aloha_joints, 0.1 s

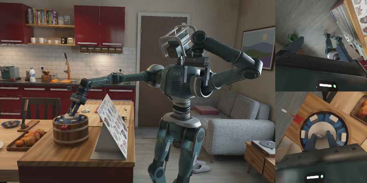R joints 82 34 -80 58 -108 60 18, 711 -266 172, 53 7 -84, 14 -99 0, 37. L joints 155 67 -117 108 -56 115 -137, 322 339 424, 0 0 -100, 0 -100 0, 110. Torso joints 480. Base. Camera 1154 917 564, -62 -76 -20, -78 63 3
[2.710, 1.174, -2.037, 1.886, -0.974, 2.008, -2.393, 1.00, 1.440, 0.585, -1.401, 1.010, -1.884, 1.050, 0.317, 0.33, 0.480, 0.000, 0.000, 0.000]

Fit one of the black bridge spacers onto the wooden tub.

[2.710, 1.176, -2.036, 1.887, -0.975, 2.008, -2.393, 1.00, 1.459, 0.588, -1.396, 1.017, -1.879, 1.072, 0.317, 0.33, 0.480, 0.000, 0.000, 0.000]
